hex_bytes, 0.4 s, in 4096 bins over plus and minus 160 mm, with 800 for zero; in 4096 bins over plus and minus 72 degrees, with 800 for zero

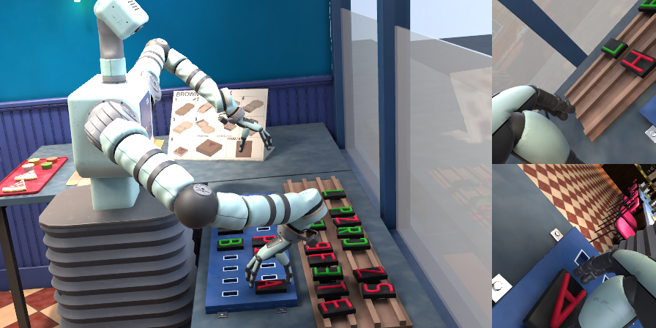R 4 704 1292, 0 100 -1, -100 0 -3, 76, tips 13 0 104, 18 88 104, 4 88 104. L -17 585 2025, 1 100 0, -100 1 -2, 81, tips 13 9 104, 18 -87 105, 3 -89 105. Base. Camera 743, -2 30 95, 100 8 0

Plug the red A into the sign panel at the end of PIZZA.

7ED82F75B8008008000007FE7E47FD800800800800800800800800800800800800000800800800800800800800800800800800800
